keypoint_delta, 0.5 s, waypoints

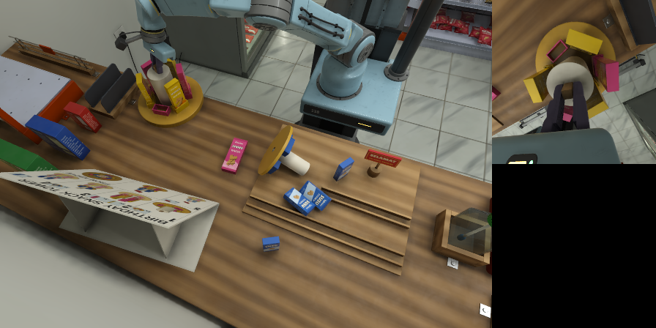R -322 601 684, -22 95 -22, -70 0 71, 14. Base. Camera 1604, -6 87 48, 100 7 0

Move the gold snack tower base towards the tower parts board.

R501482500490500510509500490 B500500500
